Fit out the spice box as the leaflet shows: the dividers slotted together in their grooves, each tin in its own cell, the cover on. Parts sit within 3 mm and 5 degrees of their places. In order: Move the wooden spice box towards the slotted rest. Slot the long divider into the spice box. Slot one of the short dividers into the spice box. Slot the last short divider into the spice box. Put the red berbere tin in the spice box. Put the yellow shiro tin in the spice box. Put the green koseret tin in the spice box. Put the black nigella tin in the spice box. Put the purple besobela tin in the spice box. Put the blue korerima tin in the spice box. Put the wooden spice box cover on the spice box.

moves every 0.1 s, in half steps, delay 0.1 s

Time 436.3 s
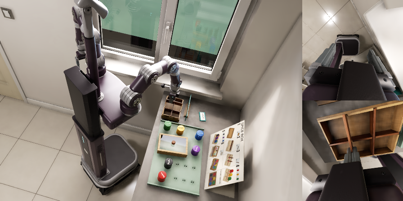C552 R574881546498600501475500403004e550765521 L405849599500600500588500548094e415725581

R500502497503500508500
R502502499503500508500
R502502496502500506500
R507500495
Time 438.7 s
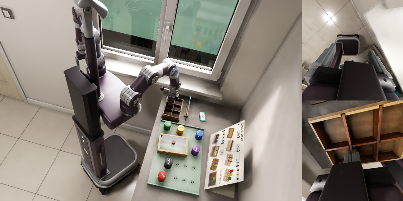C552 R574889546500600500474500403004e550771522 L405849599500600500588500548094e415725581

hold
hold
R500498497500500500513
hold
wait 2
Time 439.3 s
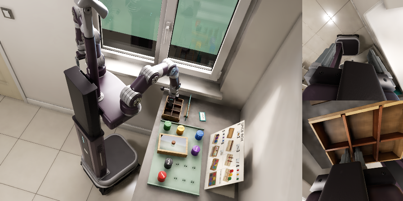C552 R575889546500600500474500403017e551771522 L405849599500600500588500548094e415725581

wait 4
R499498496
hold
hold
hold
R499482498
R499460496
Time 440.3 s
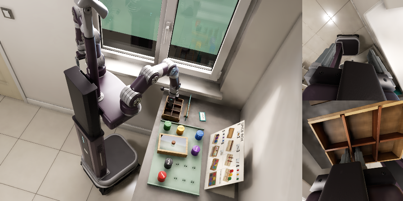C552 R575889545500600500474500403017e551771522 L405849599500600500588500548094e415725581

R498430490500502500500
R496412476500506500540
R493420444500518500540
R487442409498530501540
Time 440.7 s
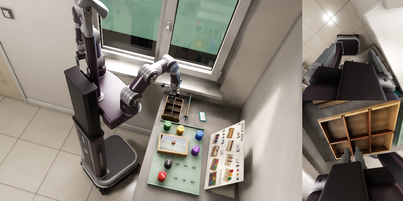C552 R574876543501600501472501404019e548759519 L405849599500600500588500548094e415725581

R482468383498538501522
R480488370500540503500
R480498367500542503500
R479500368498542501500
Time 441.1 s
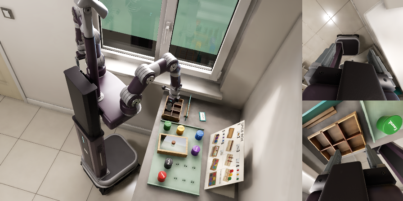C552 R571868521501600501449501414072e549747506 L405849599500600500588500548094e415725581

R479498368497544500500
R479498368498544501500
R479500368498542501500
R479500368498542501500
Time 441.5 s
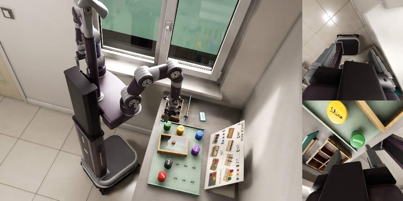C552 R567868494501600501425501434072e551744488 L405849599500600500588500548094e415725581

R479500368498542501500e490498399 Le498500501
R479500368498542501500
R477500370498544501500
R477502370498544501500
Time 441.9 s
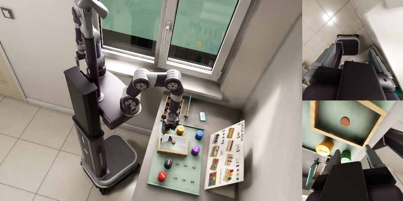C552 R563868466501600501409501459072e550743467 L405849599500600500588500548094e415725582

R481502369500542500500
R483500368498542501500
R480500367497542500500
R479500368497544500500
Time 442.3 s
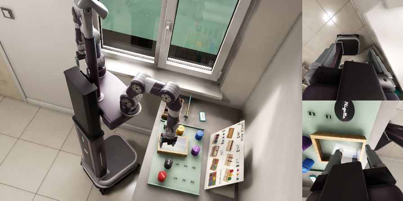C552 R559868438500600501401501490072e545744445 L405849599500600500588500548094e415725582

R479500368497544502500
R480502370497542502500
R482504376497540502500
R483508392498536501500
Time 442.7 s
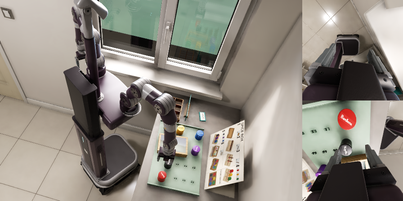C552 R555868411501600501402500521072e537747429 L405849599500600500588500548094e415725582

R488522430498522501500
R494532467496510501500
R499524491
hold
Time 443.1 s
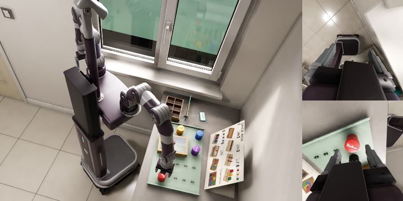C552 R552872395500600501407500538072e534753420 L405849599500600500588500548094e415725582

hold
R500498503500500500500
hold
hold
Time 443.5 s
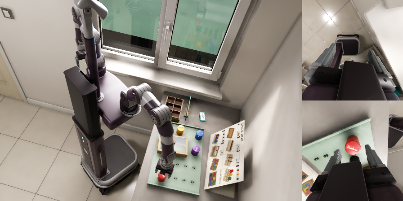C552 R552873395500600500408500538072e534754419 L405849599500600500588500548094e415725582

hold
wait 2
R501500504
hold
hold
